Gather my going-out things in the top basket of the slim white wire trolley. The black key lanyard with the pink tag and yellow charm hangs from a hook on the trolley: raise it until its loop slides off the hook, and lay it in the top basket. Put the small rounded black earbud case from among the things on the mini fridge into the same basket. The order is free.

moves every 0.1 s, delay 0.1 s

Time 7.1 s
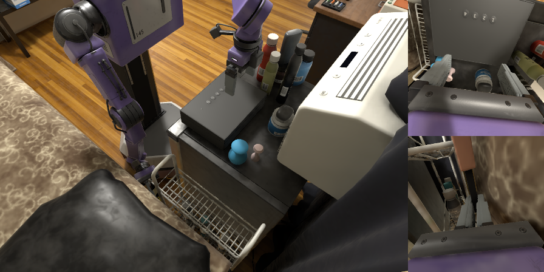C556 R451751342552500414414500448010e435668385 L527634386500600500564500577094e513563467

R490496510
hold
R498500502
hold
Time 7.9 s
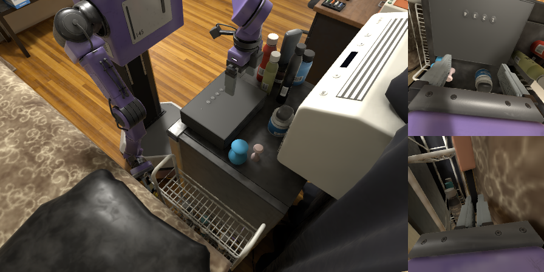C556 R447750346551501414414500449010e437668386 L527634386500600500564500577094e513563467

R493443516503516515500
R495435513506515516500
R498430510509514515500
R501429505511512514500
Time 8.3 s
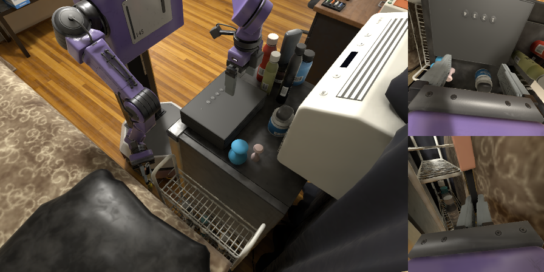C556 R445734351536511407408487463010e452651381 L527634386500600500564500577094e513563467

R504429501513510514500
R508430498515509514500
R511431496516508513500
R516433494517507513500
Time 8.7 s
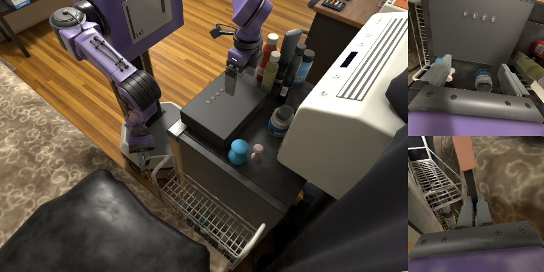C556 R446711352521529407407476472010e456622368 L527634386500600500564500577094e513563467

R521434492517506513500
R528438489518505512500e425414480
R535442487519504511500
R542448484520502510500
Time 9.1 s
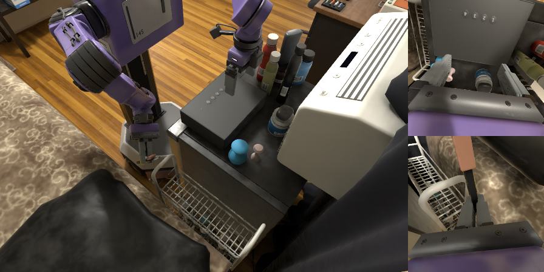C556 R451690349507549413409467474010e437590357 L527634386500600500564500577094e513563467

R548454482522500509500
R553461480523498508500
R557470479524498508500
R561480478524497507500
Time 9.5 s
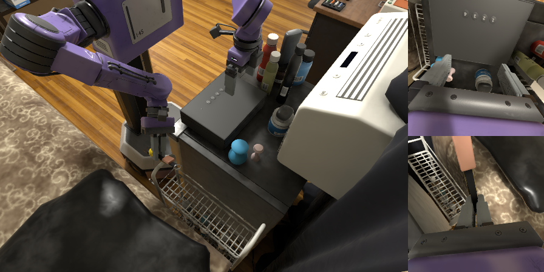C556 R466674344498568427413463467010e416577355 L527634386500600500564500577094e513563467

R562491477525496506500
R561504476525495505500
R558515475525494504500
R550530474524492504500
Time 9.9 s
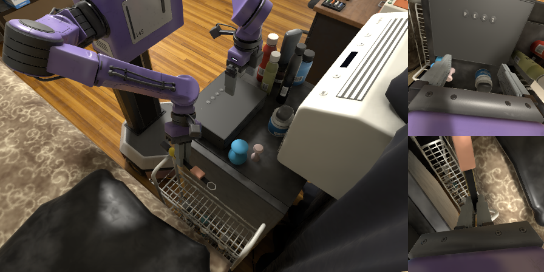C556 R486670336494585448417467455010e418580354 L527634386500600500564500577094e513563467

R541542473522491504500
R525555473520489504500
R511563473517488504500
R498569474514487504500
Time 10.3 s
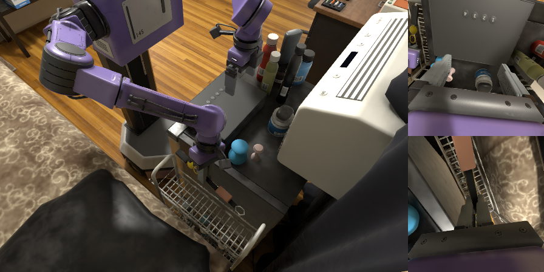C556 R501681327493596472424476440010e429592353 L527634386500600500564500577094e513563467

R490571476511488503500
R485572480509489503500
R483571483507491502500
R484564487504493502500
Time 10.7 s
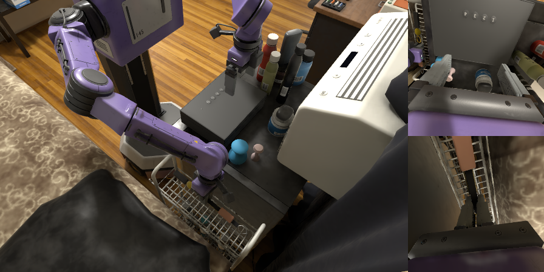C556 R500703319492599485433484427010e434609352 L527634386500600500564500577094e513563467

R486554491502496502500
R490541495501497501500
R493529498
R496517499
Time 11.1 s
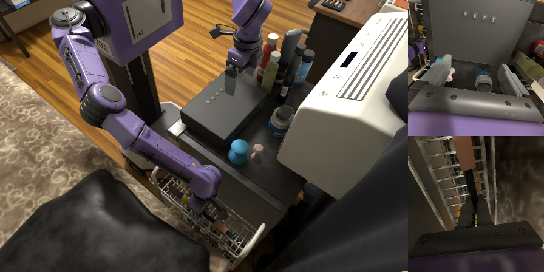C556 R496721315492599489438486423010e437622354 L527634386500600500564500577094e513563467

hold
hold
hold
hold
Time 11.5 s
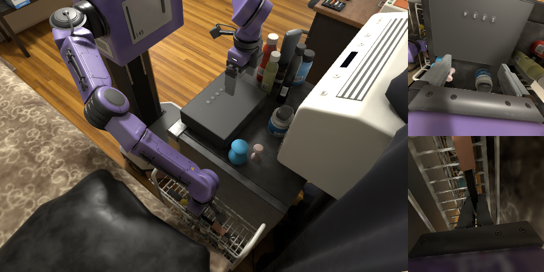C556 R495725315492599489439486422010e437625355 L527634386500600500564500577094e513563467

R500500500500500501511
hold
hold
hold
R501494501 L499500506
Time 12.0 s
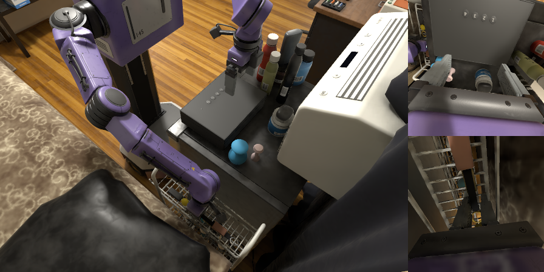C556 R495725315491599489439486422021e438626355 L527634386500600500564500577094e513563467

R502485503 L497500516
R504469505499500499500 L496500529
R507453508499500498500 L494499541
R511440512499500497500 L492499549
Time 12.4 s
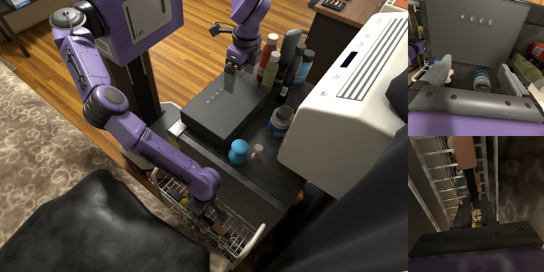C556 R495722315491599489439486422021e437622354 L526635390500600500564500577094e514560471

R514434514498500497500 L491499553
R516432517498500497500 L491500555
R517432518498500497500 L492500555
R518433519498500497511 L492500555e500484548
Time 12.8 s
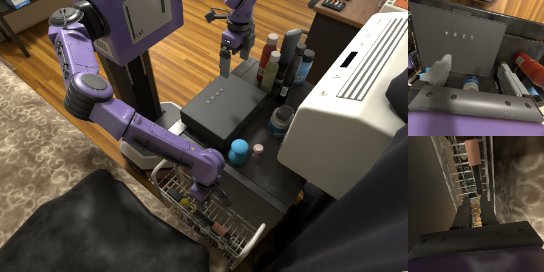C556 R499701319495599486439486422021e432608351 L523634406500600499564500577094e513551485

R520433519497499496500 L492500555
R521434520497499496510 L492500554e503491550
R522434521497499495500 L492500553e510497552
R523435523497499495509 L492500547e517504548
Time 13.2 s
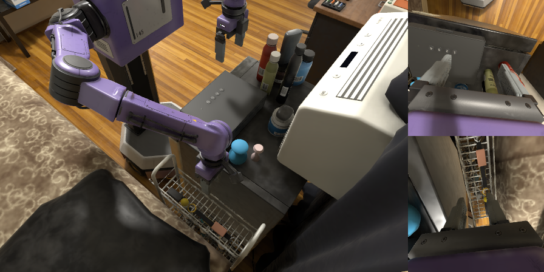C556 R506680325499599483439486422041e429596352 L521634424500600499564501577094e513546501

R524436524497499495500 L494500538e519509541
R525438526497499494509 L496500526e516509528
R527439526496500494500
R529441528496499493509
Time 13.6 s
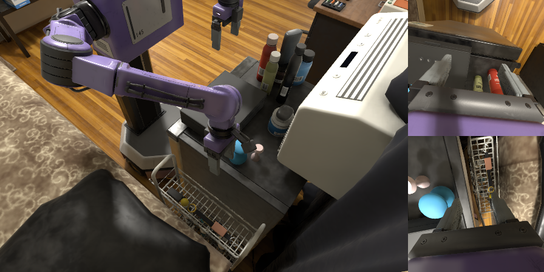C556 R513658333505598480439487422059e429586355 L519634437500600499564501577094e518548515

R531443531496499492500
R535447535496499491505
R539453539495499490500
R543464544495498489500
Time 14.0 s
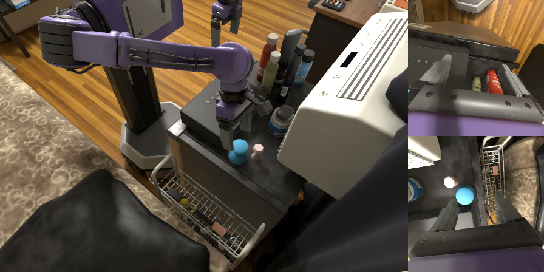C556 R523640343514596475438489422073e432578360 L518634438500600500564500577094e519549516

R547476547495497487500
R549491550495497486500
R549506550495497486500
R548518549495497486500
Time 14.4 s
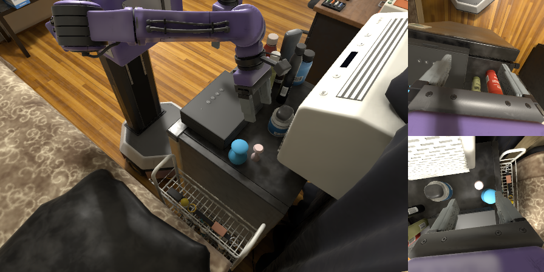C556 R538630358527592470439493421073e439575366 L518634438500600500564500577094e519549516

R545528547495497485500
R539530541496497487500
R530527533497498489500
R520519522498499493500 L500499500
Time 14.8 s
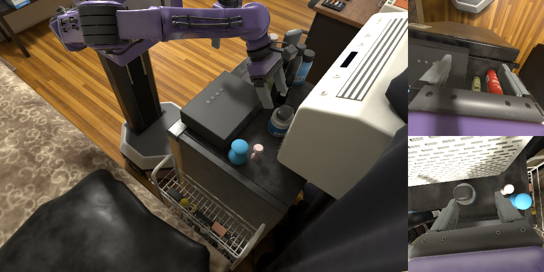C556 R553637373542584466440497420073e449579372 L518634438500600500564500577094e519549516

hold
R504504504
R501501501500500499500
hold
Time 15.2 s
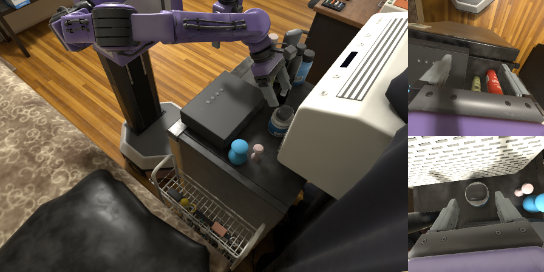C556 R558642379547581465441499420073e453581374 L519634438500600500564500577094e519549517

hold
R504508497500501500500
R508516495500503500500
R511523492500504500500
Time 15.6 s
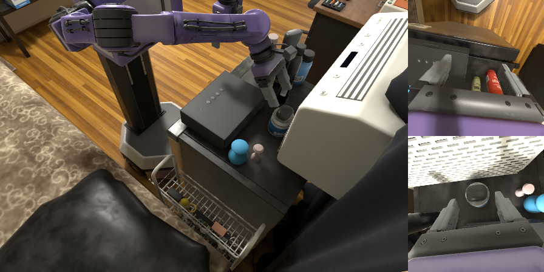C556 R558643378547581465440500420073e453581374 L518634438500600500564500577094e519549517

R513525491500505500500
R512524491
R511521491
R509518492
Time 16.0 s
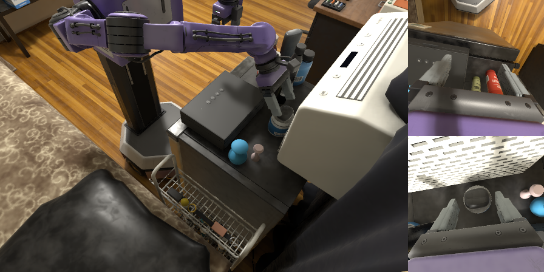C556 R562651375545581463437500423073e458587376 L519634438500600500564500577094e519549517

R508515493
hold
R503505498
hold
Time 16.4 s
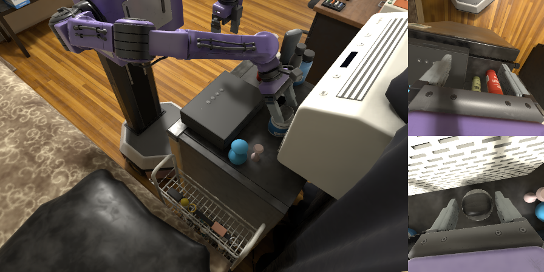C556 R565655373545581463436500423073e460591377 L519634438500600500564500577094e519549517

hold
hold
R500499500500501500460
R500499500500501500460
R500499500500500500460
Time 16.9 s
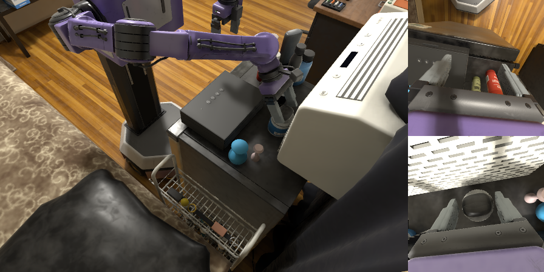C556 R565656373545581463436500423069e460591377 L519634438500600500564500577094e519549517

R500500500500500500490
R498494499500500499490
R494483497500500500490
R491474495
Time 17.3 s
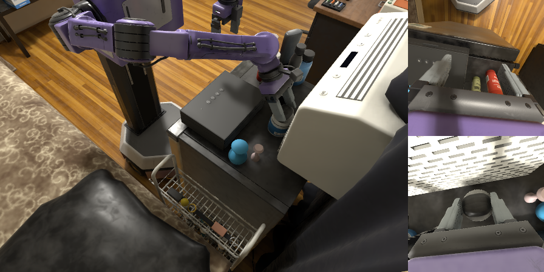C556 R565655373545581462436500423056e460591377 L519634438500600500564500577094e519549517

R490471495500500500500
R492476496
hold
hold
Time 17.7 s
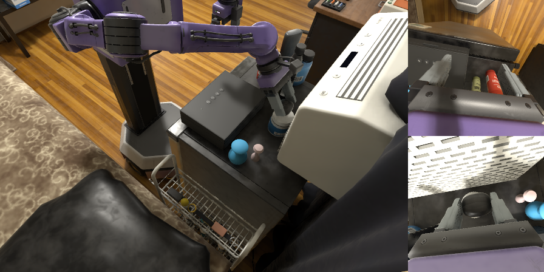C556 R562646372545581462436500423056e457586375 L518634438500600500564500577094e519549517

hold
hold
R490500489500495501500e488494490
R479500478501490502500e475494477
R466500464502485503500
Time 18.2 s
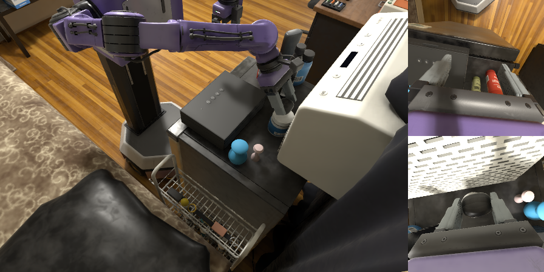C556 R562646371545581463437500423056e456585375 L519634438500600500564500577094e519549517

R458501456503481505500
R453503451503479505500
R451506450502478506500
R450509450501478506500
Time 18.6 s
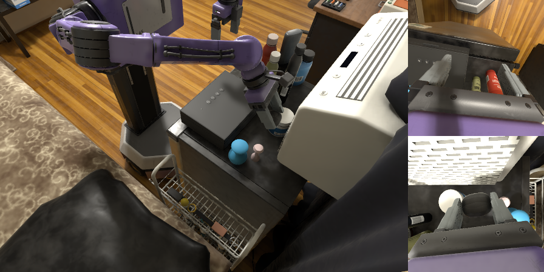C556 R550646358548584474453499412056e441585362 L518634438500600500564500577094e519549517

R450512451500479506500
R449515451500479506500
R449517452499478505500
R449520453499478505500
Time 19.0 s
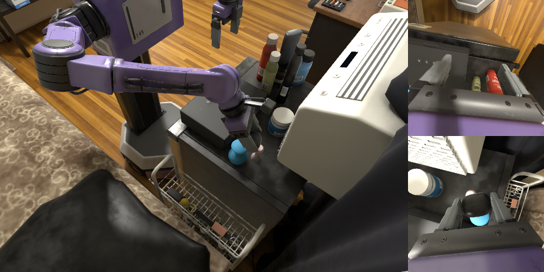C556 R533649342547587486476498403056e424589352 L519634438500600500564500577094e519549517

R450523455499477505500
R452527457499476505500
R455531460499475504500
R459536466499475504500
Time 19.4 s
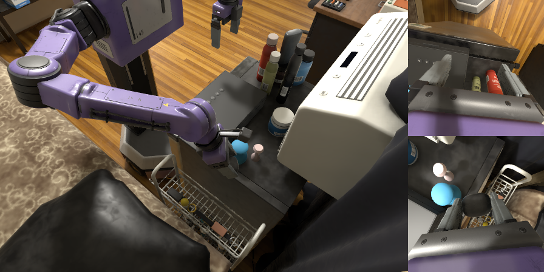C556 R517656327545589497501496400056e412595348 L518634438500600500564500577094e519549517

R465540473499475503500
R473545482500475502500
R480551490501475501500
R488558499502475500500
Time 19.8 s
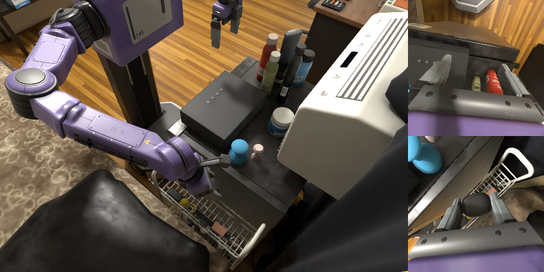C556 R505669317541591509529496404056e408602346 L518634438500600500564500577094e519549517

R495563507502476499500
R501567512502478499500
R504570515502480498500
R506571515502484499500
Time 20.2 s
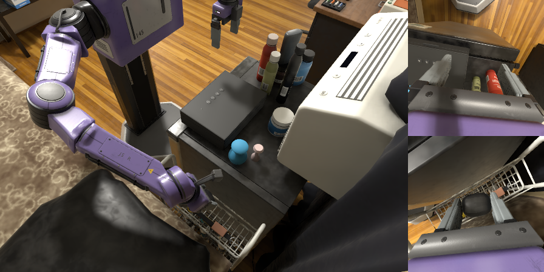C556 R502689318537590522554499416056e413612346 L518634438500600500564500577094e519549517

R505570513502488499500
R505561510501493499500
R503551507
R503538505
